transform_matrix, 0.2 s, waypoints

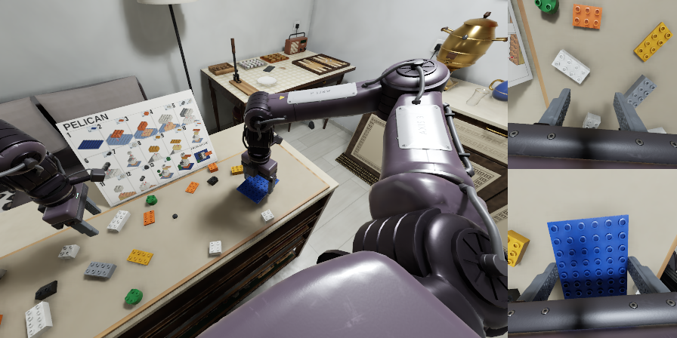R 455 -291 64, 0 0 -100, -96 -29 0, 95. L 567 180 110, 0 0 -100, -99 17 0, 59. Base. Camera 122 -47 580, 56 -38 -73, -56 -83 0
right matrix: 0.292 -0.956 0.004 0.455 -0.956 -0.292 -0.002 -0.291 0.003 -0.004 -1.000 0.064; gripper: 0.095
left matrix: -0.170 -0.985 0.000 0.567 -0.985 0.170 0.002 0.180 -0.002 0.001 -1.000 0.110; gripper: 0.059
base: 0.000 0.000 0.000

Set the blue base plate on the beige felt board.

right matrix: 0.469 -0.883 0.002 0.449 -0.883 -0.469 -0.002 -0.232 0.003 -0.001 -1.000 0.066; gripper: 0.085
left matrix: -0.170 -0.985 -0.001 0.568 -0.985 0.170 0.002 0.180 -0.001 0.001 -1.000 0.109
base: -0.001 0.001 0.001
